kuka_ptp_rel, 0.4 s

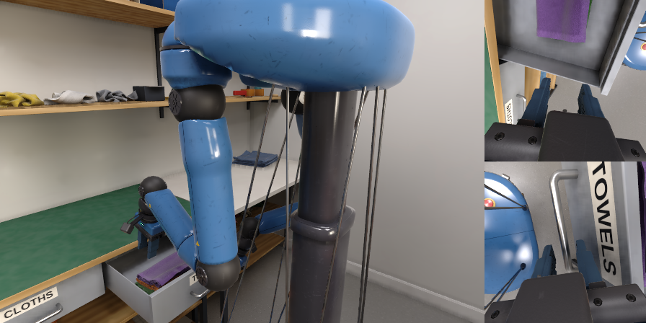R joints -50 -30 106 -5 -49 -40, 254 -30 707, 35 31 -89, 93 0 36, 32. L joints -9 -15 131 -2 -101 -82, 377 179 877, 26 0 -97, -97 0 -26, 42. Torso joints 686. Base. Camera -374 634 1383, 61 -75 -25, -78 -63 1

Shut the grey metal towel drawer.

R: PTP_REL {A1 0.04, A2 1.92, A3 -4.20, A4 -0.65, A5 2.62, A6 0.37}
